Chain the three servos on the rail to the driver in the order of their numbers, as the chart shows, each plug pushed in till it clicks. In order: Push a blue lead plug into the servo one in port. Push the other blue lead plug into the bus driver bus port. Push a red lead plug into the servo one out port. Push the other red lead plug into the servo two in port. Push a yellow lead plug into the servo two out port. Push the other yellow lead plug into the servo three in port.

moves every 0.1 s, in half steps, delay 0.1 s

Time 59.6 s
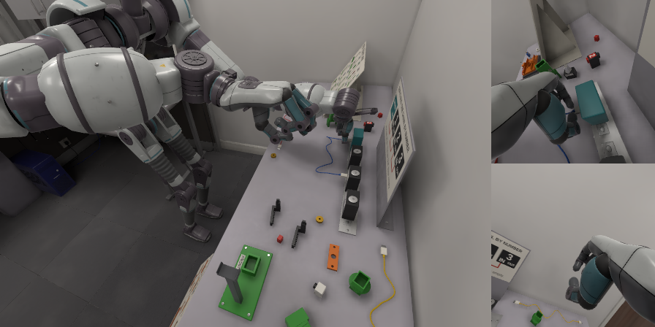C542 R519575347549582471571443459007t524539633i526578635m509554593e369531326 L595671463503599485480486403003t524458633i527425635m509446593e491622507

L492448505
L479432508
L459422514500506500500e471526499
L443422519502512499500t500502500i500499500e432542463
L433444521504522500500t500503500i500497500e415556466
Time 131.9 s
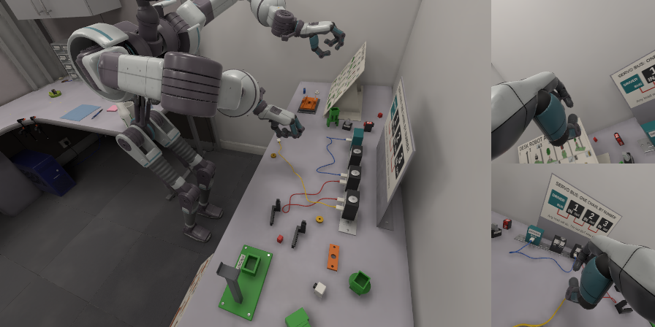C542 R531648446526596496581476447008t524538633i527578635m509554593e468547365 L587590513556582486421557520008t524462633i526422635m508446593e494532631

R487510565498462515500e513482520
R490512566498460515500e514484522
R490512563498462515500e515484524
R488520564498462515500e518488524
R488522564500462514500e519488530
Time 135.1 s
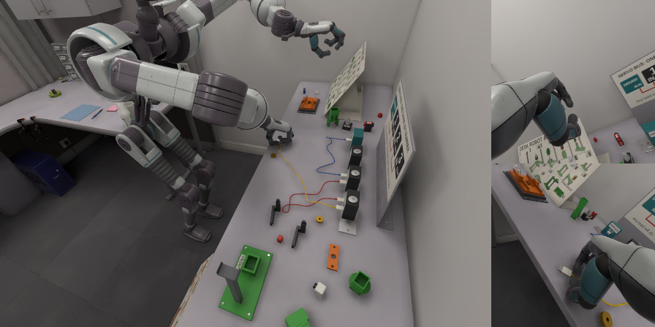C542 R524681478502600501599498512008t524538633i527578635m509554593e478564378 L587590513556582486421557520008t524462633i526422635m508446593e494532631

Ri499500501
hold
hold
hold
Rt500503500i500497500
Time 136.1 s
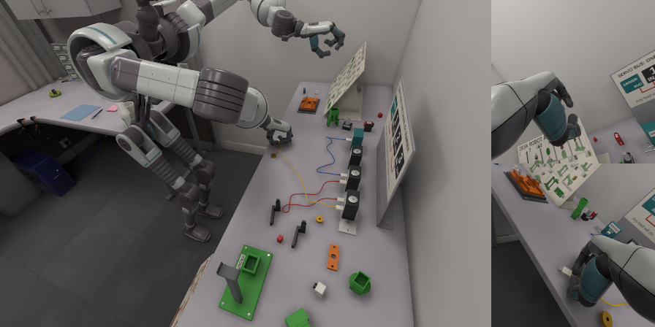C542 R524681478502600501599498512000t524543633i527573635m509554593e479562379 L587590513556582486421557520008t524462633i526422635m508446593e494532631

Rt500503500i500496500
Rt500504500i501496500
R502502499t500504500i500500501
Rt500504500i500502500
Rt500501499i500499500
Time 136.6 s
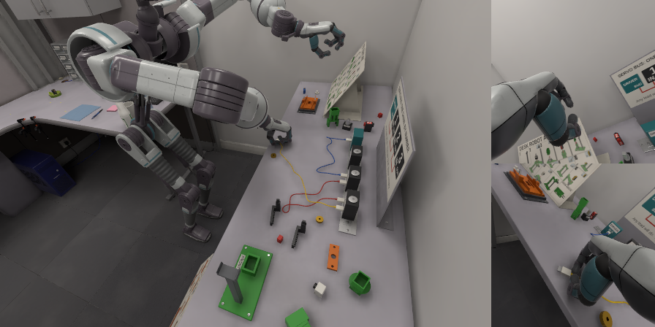C542 R524680478502600501599498512000t524547633i528567635m509554593e479562379 L587590513556582486421557520008t524462633i526422635m508446593e494532631

R500502500t500502498i500496498m500500498
Rm500500496
hold
Rm500500496
hold
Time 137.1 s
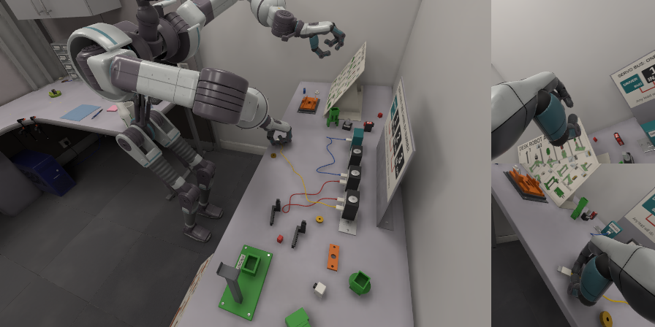C542 R524681478502600501599498512000t524547633i528567635m509555590e479562379 L587590513556582486421557520008t524462633i526422635m508446593e494532631

Rm500500498
R500500500
R500494500m500500499
R500482500
R505460497500506500500
R511438491500512500500e498450497
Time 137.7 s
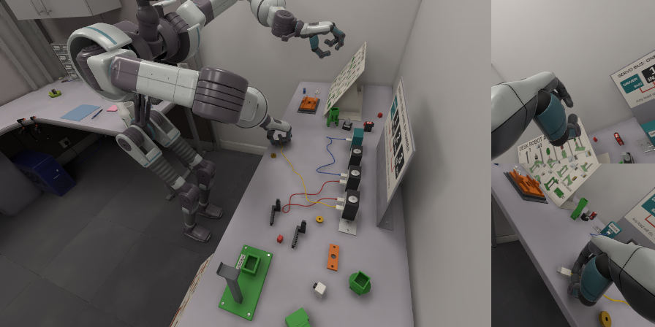C542 R524679478502600501599498512000t524547633i528566634m509555587e479562379 L587590513556582486421557520008t524462633i526422635m508446593e494532631

R519418485501518502500t501503499m500500499e496434498
R523410483499520503500i501497499e494428494
R524410482499524503500m500500498e492436495
R525412480499528503500m500500499e493438500
R528416477499532503500i500497499e494444502
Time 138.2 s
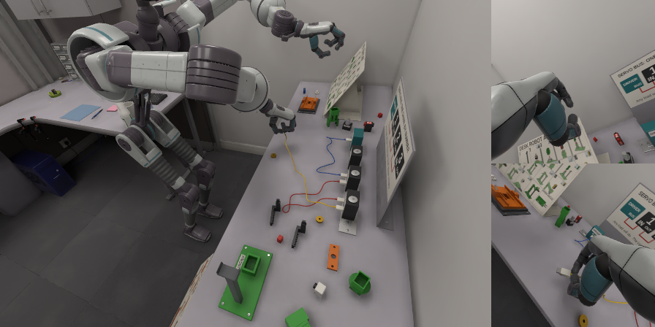C542 R528661474501600501600499497000t524547633i528566635m509555585e477548377 L587591513556582486421557520008t524462633i526422635m508446593e494532631

R529430475499536503500t500504498e498458508
R528450477500540504500t500505498i500496498m500500499e503472512
R531460478501540502500i501495498e506478517
R528480477500540504500t501506497m500500498
R527486478499540503500t501507497i501494497m500500498
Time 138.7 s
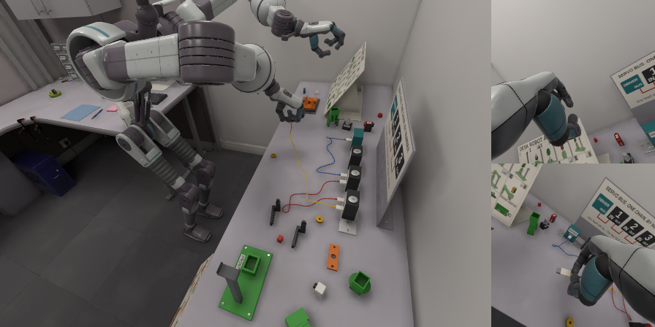C542 R535644469499600502594502466000t524547633i528566635m509555584e477538379 L587590513556582486421558520008t524462633i526422635m508446593e494531630

R527492478501542502500i501494497m500501498
R525496480501540502500t501508496i501493496m500501498e513508518
R525502480501540502500t501509496m500501497e515510519
R525504480501540502500e515512519
R525504480501540502500e515516519
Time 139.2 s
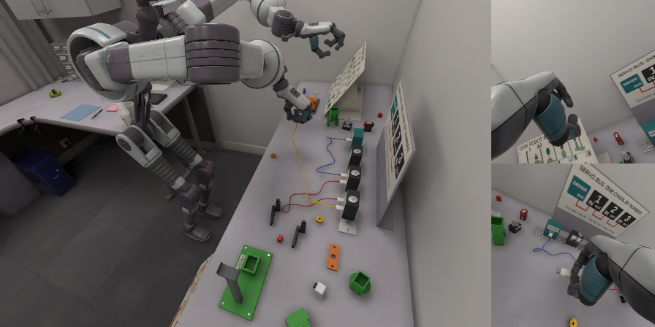C542 R542643463497600504577505436000t524547633i528566635m509556581e480540382 L587591513555582486421557520008t524462633i526422635m508446593e494532630

R525510480501540502500i501492496m500500499e515520519
R525510480501540502500e515522519
R525512480501540502500e514518522
R522518479501540502500i502492496
R525516480503540501500
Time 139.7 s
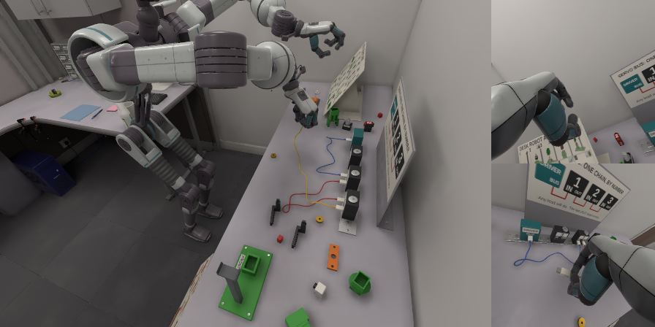C542 R548645458497600506550507414000t524548634i528566635m509556579e483545386 L587591513555582486421557520008t524462633i526422635m508446593e494532631

R522522479503540501500
R524522478503540501500t501509495
R524524478503540501500e512528519
R525526480503540501500e513530520
R525528480502540499500e511528521
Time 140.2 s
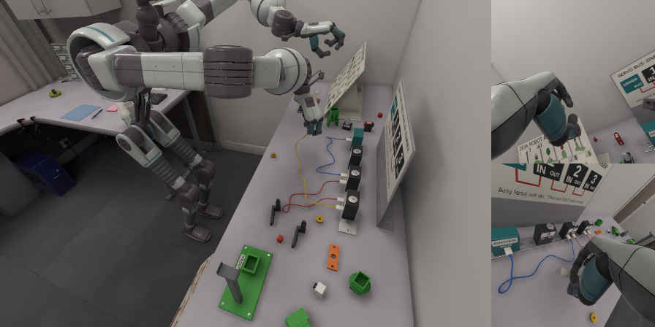C542 R554650453499600510517510402000t524548634i529565635m509556579e485553390 L587590513556582486421557520008t524462633i526422635m508446593e494531630

R525532480503540501500
R528534477502540499500
R529544479503538501500
R532548480502536499500
R535554480502534499500
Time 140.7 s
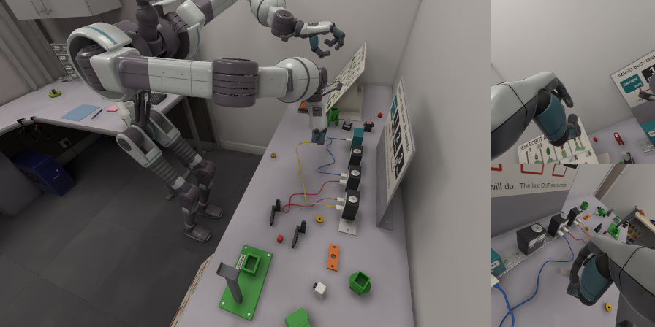C542 R560659448502599512482512402000t524548634i529565635m509556579e488562395 L587590513556582486421557520008t524462633i526422635m508446593e494531630

R534558483502528499500e509546532
R537552484501524497500e510538534
R537534484501514497500e510526531
R534518486501508497500
R527502487
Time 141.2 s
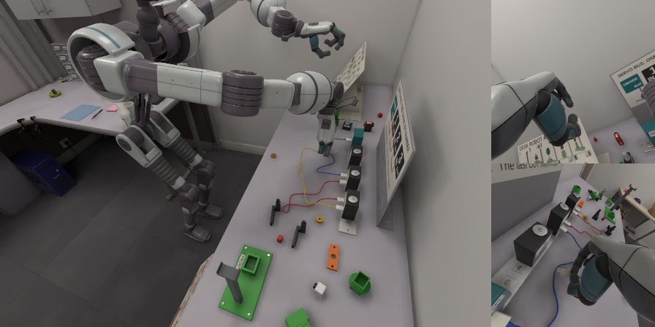C542 R570672444505599512460513409000t524548634i529565635m509556579e490573404 L587591513556582486421557520008t524462633i526422635m508446593e494532631

R519502493499500498500
R511500495
hold
hold
hold
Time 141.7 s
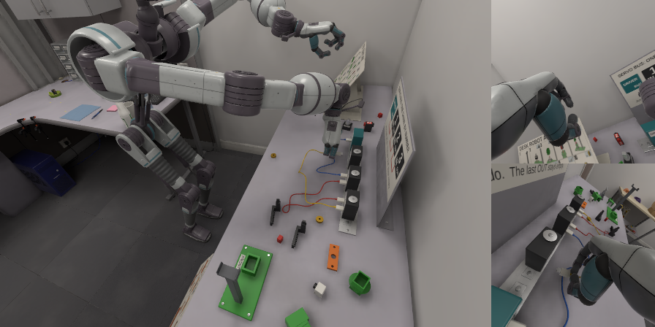C542 R574672442506599512460513409000t524548634i529565635m509556579e491574406 L587590513556582486421557520008t524462633i526422635m508446593e494532630

hold
hold
hold
hold
hold
hold
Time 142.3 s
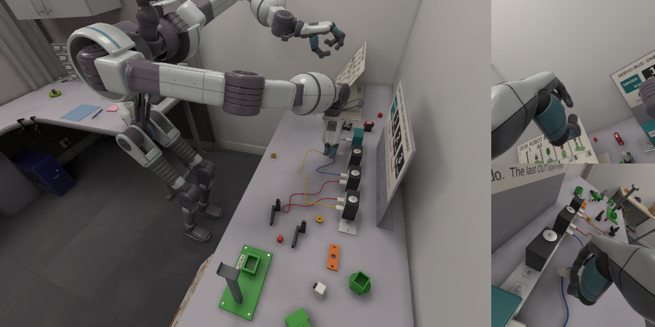C542 R574672442506599512460513409000t524548634i529565635m509556579e491574406 L587590513556582486421557520008t524462633i526422635m508446593e494532631

hold
hold
hold
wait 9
R504500500495506503500
R509500499487510506500e513518546
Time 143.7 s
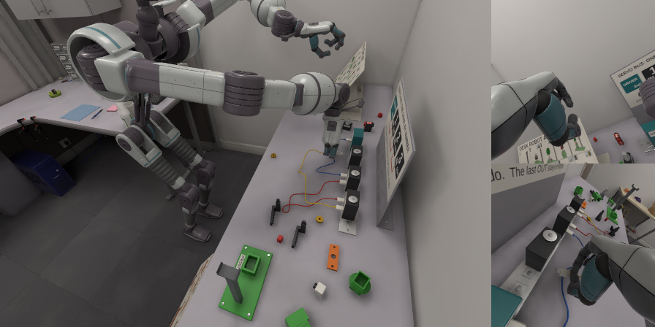C542 R574672442506599512460513409000t524548634i529565635m509556579e491574406 L587590513556582486421557520008t524462633i526422635m508446593e494532631

R514500503481512507500e512532564
R513502501480512506500e513540565
R513500501480514506500e509540570
R512500500480514506500e508540576
R514500500480512506500e504538585
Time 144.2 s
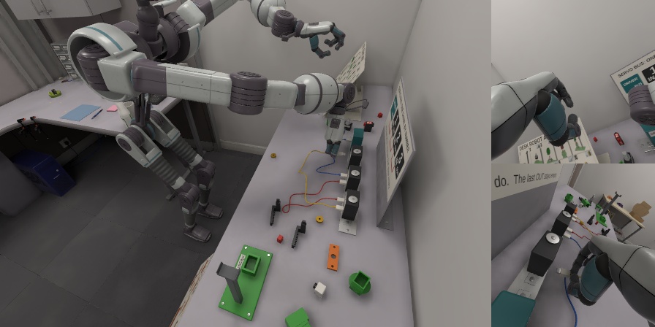C542 R577672441501600498451499413000t524548634i529565635m509556579e494581420 L587590513556582486421557520008t524462633i526422635m508446593e494532631

R514502500482510505500e502536586
R513500499487508501500e501526568
R512500497493504500500e500514545
R512500493e500506531
R510500494e503504527
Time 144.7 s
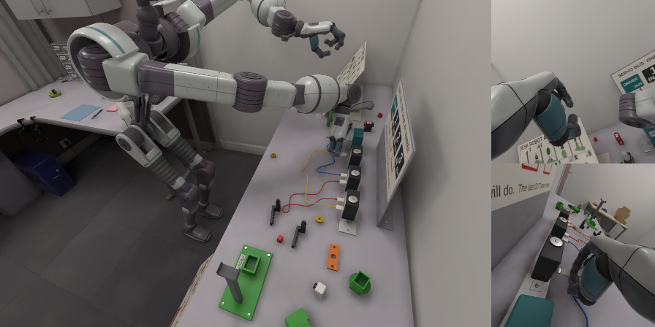C542 R580672441497599487444487418000t524548634i529565635m509556579e494588437 L587590513556582486421557520008t524462633i526422635m508446593e494531630

R514498496e500502531
R514500496e503502534
R516500495e501504542
R516500492497500499500e497502544
Re498502534
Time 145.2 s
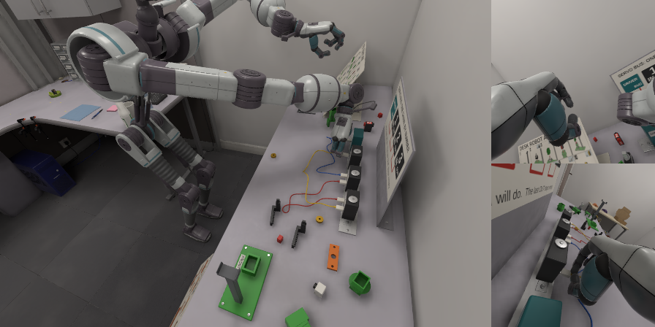C542 R582672440497599487444487418000t523548634i529565635m509556579e494589445 L587590513556582486421557520008t524462633i526422635m508446593e494531631

hold
hold
hold
hold
R501500497
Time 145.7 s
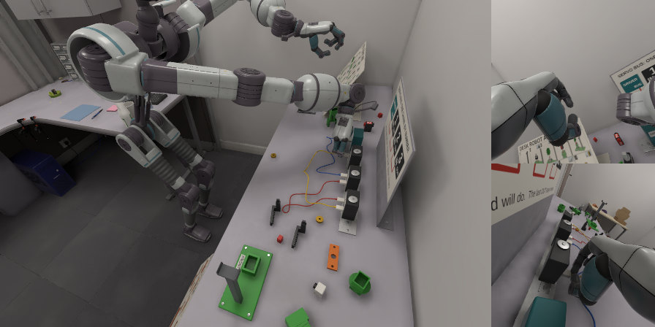C542 R583672439497599486444487418000t523548634i529565635m509556579e494590449 L587590513556582486421557520008t524462633i526422635m508446593e494532631

R497500499
Rt502505497i500496497m500499503
Rt502499499i499503499m500500507
Rt501494500i498509500m500499513
Rt501493500i498510501
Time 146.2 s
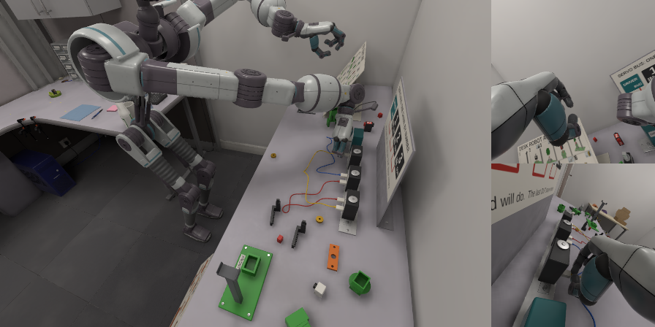C542 R583672439497599486444486418000t523548633i528566635m509555582e494589446 L587590513556582486421557520008t524462633i526422635m508446593e494532631

Rt501493500
Rt500497500i499503500
Rt500500499
Rt500501500
hold
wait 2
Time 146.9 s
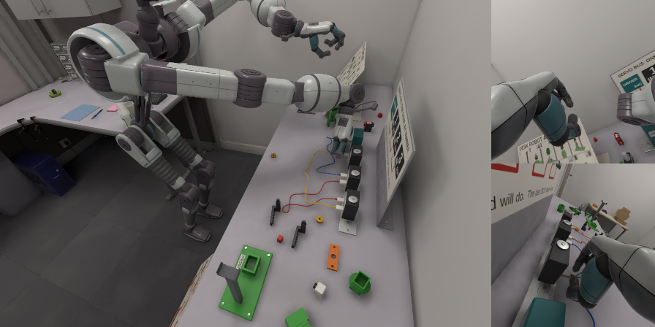C542 R583672439497599486444486418004t524541633i526575635m509555592e494589446 L587590513556582486421557520008t524462633i526422635m508446593e494532631

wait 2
R500488500
R498474501
R494452502
R482436505
R465420508503498501500e504438394
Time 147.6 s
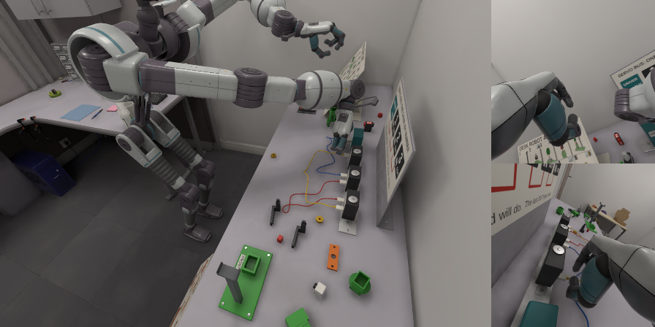C542 R582666440497599485444486418004t524541633i526575635m509555592e495586440 L587590513556582486421557520008t524462633i526422635m508446593e494532631

R446418508504496502500t500498500i500501500e499412387
R427432494505490504500t500497500i500503500e488410375
R413452479508482505500e477414370
R404470461511476507500e467406369
R401482449513472509500e459412375
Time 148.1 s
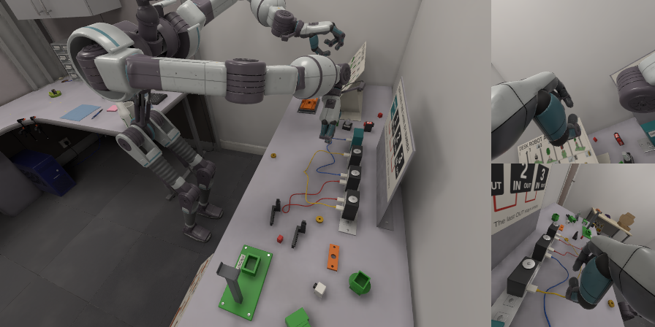C542 R567649438499599487453489413008t524539633i526578635m509555592e493568411 L587590513556582486421557520008t524462633i526422635m508446593e494532631

R397490442514470510500e447434375
R397494442514468510500e437466374
R400490443513468509500e426478376
R400492443511468507500
R400492443511468507500
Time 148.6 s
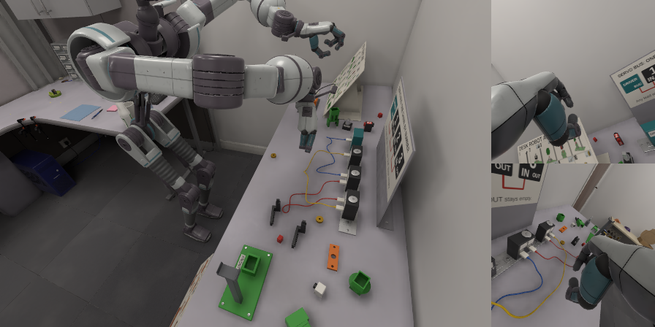C542 R542646425496600497479496402008t524538633i526578635m509555592e480553380 L587590513556582486421557520008t524462633i526422635m508446593e494532631

R398494444511468507500
R399492445511468507500e409474404
R401490444511468507500e403474410
R401492444511468507500e396478414
R401490444511468507500e384484415
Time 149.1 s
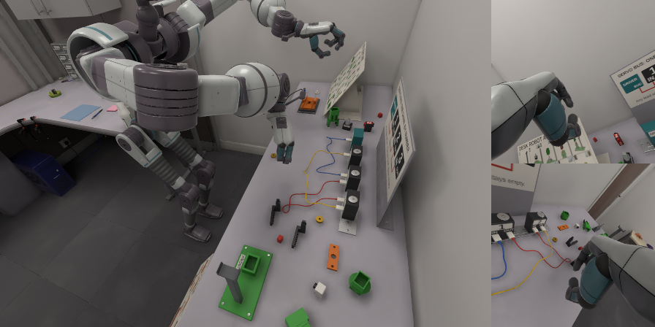C542 R517644411492600505507505400008t524538633i526578635m509555592e458547354 L587590513556582486421557520008t524462633i526422635m508446593e494532631

R401492444511468507500e380486422
R401490444511468507500e371486427
R399494445511468507500
R401490444510468505500
R401492444510468505500
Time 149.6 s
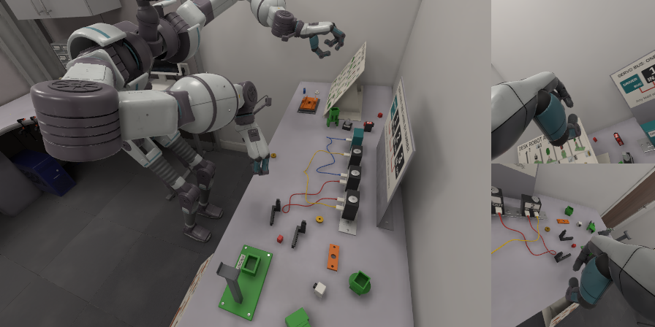C542 R492642398485598511534515407008t524538633i526578635m509555592e426544335 L587590513556582486421557520008t524462633i526422635m508446593e494532631

R403492443510468505500e332506455
R401492444510468505500
R402490446510468505500
R402490446510470505500
R403492448510470505500
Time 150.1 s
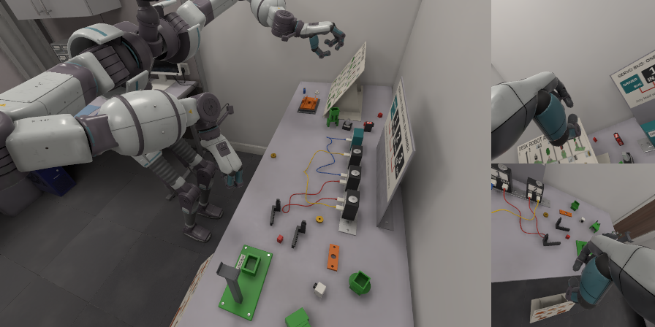C542 R467639384477596514558525422008t524538633i526578635m509555592e384548324 L587590513556582486421557520008t524462633i526422635m508446593e494532631

R405494447510470505500
R406494448510468505500
R406494448510468505500
R405492447510468505500
R402492446511468507500
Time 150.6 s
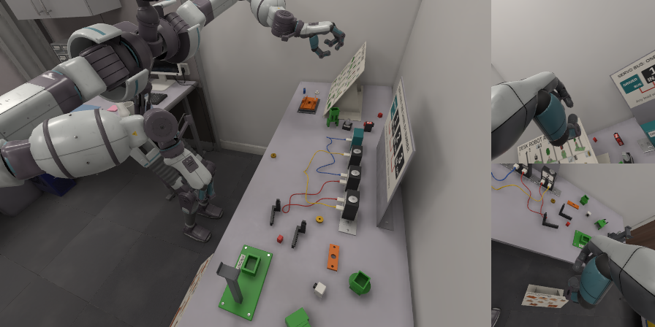C542 R443637371470594516575534443008t524538633i526578635m509555592e337562331 L587590513556582486421557520008t524462633i526422635m508446593e494532631

R401492444511468507500
R412494451510472505500
R433496462508478505500
R460496478504486502500
R484498489
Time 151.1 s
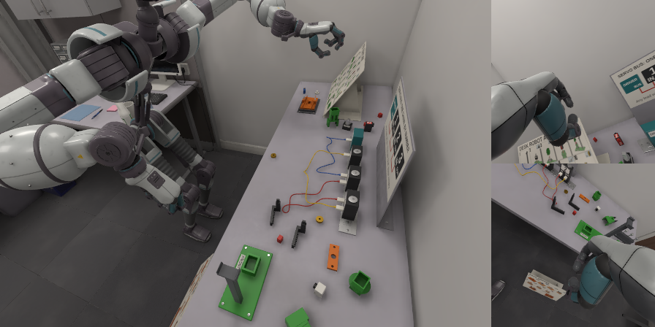C542 R422635360463592516585540465008t524538633i526578635m509555592e306572349 L587590513556582486421558520008t524462633i526422635m508446593e494532631

R496500498501498502500
hold
hold
hold
Rt500496505i499505507m499500506
Rt500484515i499521517m498504525
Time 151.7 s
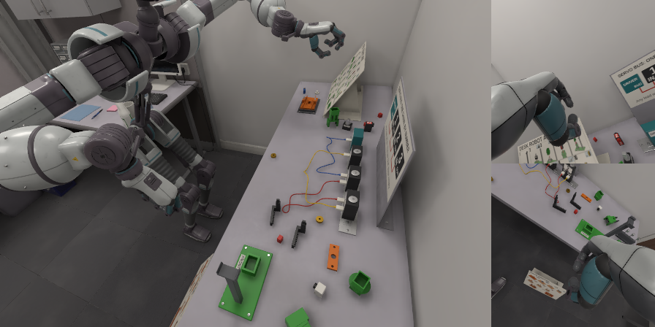C542 R421635359462591516585541467008t524538633i526578635m509555592e304572350 L587590513556582486421557520008t524462633i526422635m508446593e494532631

Rt500465520i501539519m497530551
Rt500459514i503540511m498558553
Rt499469505i504529501m499569535
Rt498481499i503513498m499549512
Rt498490498m500524501
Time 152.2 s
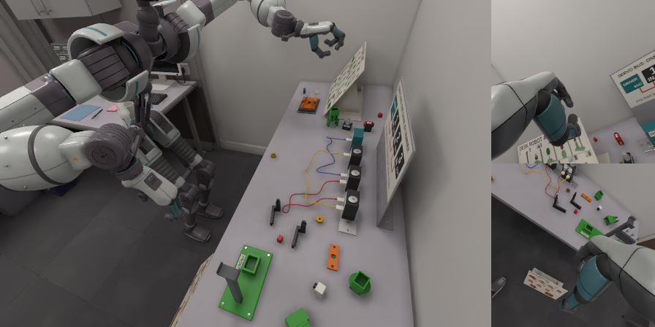C542 R421635359462591516585541467099t524496654i528625655m506606653e304572350 L587590513556582486421557520008t524462633i526422635m508446593e494532631

Rm500508500
Rt499497499
R500504500t499506501i500497501m500498500
R493522497t499510501i500493501m500493500e499506506
R487550494t500513501i500490501m500490500e490508511
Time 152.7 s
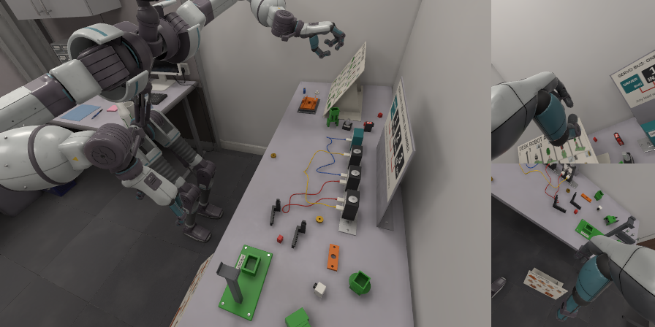C542 R421636359462591515585541467119t522487652i529629654m506630655e304572350 L587590513556582486421557520008t524462633i526422635m508446593e494532631

R477588491t500511500i500489500m500489500e482506516
R471618488t500511500i501490500m500489500e481498515
R465634486t500511500i501490500m500489500e488494510
R466636488t500511500i500490500m500489500e498498504
R471636488497500499500t500511500i500490500m500489500e507500493
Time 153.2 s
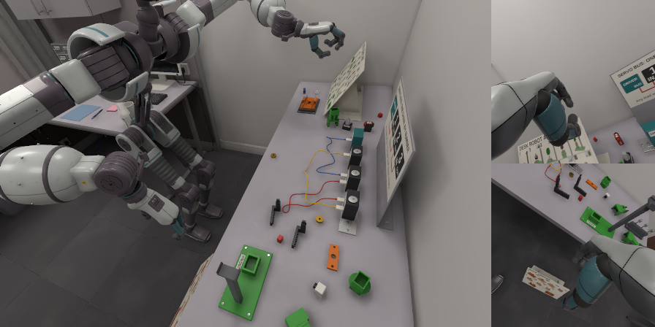C542 R415658357462591516585542467086t521506653i530612655m506613654e302572352 L587590513556582486421557520008t524462633i526422635m508446593e494532631

R475638490t500511500i500490500m500489500e523500481
R479636490t500509500i500489500m500489500e546482461
R483634492t500501500i500499500m500499500e578460439
R490628495t500497500i500499500m500499500e598462431
R493626497t500499500i500498500m500498500e614480433
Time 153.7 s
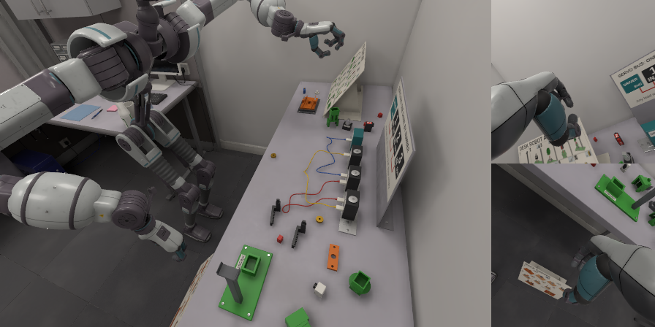C542 R409691354461591515584542466058t521520653i530597655m506598655e312569344 L587590513556582486421558520008t524462633i526422635m508446593e494531630

R497622495t500501500i500499500m500499500
R497622495t500507499i500495499m500498499
R499624498t500502500i500497500m500498500
R501622502t500501500i500498500m500499500
R503616501t500505500i500496500m500497500
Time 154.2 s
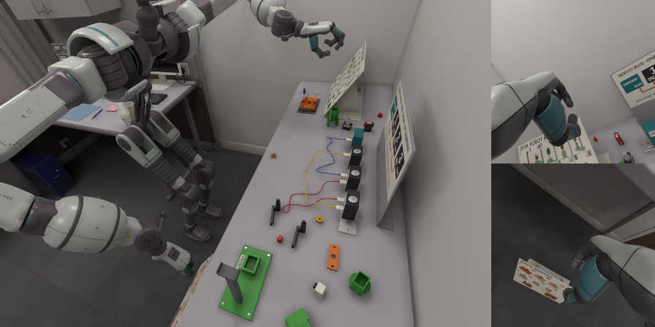C542 R408723353461591515584542466054t522522653i530595654m506597654e347567328 L587590513556582486421557520008t524462633i526422635m508446593e494531630

R503614501t500501500i500499500m500498500
R502614499499498498500t500504500i500497500
R503618498t500498500i500502500e563594514
R503624498e553604523
R505630497e545612533
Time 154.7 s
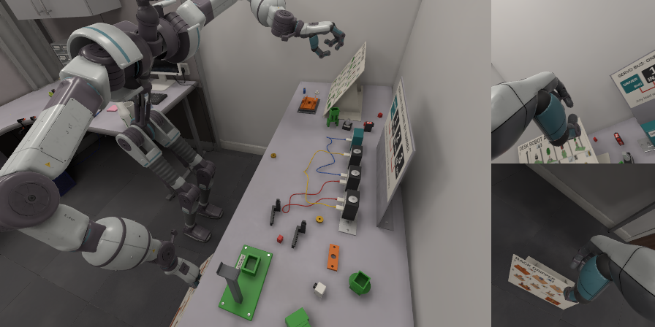C542 R408752353461591515584542467049t522524653i530592655m506594654e371586327 L587590513556582486421557520008t524462633i526422635m508446593e494531630

R502636499e534620542
R503630498e524618549
R502620499e514612553
R502594496e504588547
R501566497e499562536
